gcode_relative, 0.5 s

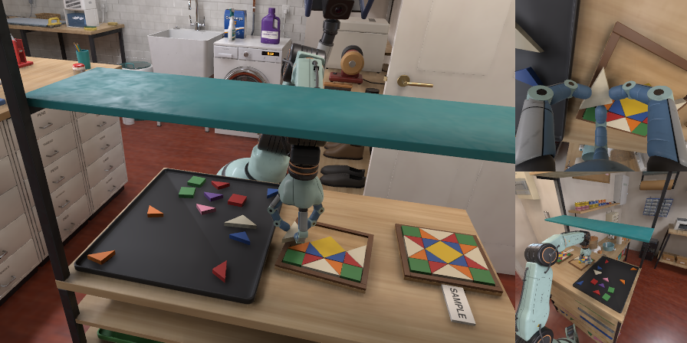R 384 -403 37, 0 0 -100, 96 30 0, 28, tips 0 -24 133, 18 10 132, -18 10 132. Base. Camera 776 -973 547, -59 66 -47, 73 69 4

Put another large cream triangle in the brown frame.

G91 G1 X5.6 Y8.4 Z-2.9 A-0.1 B0.1 C5.0 S12.9
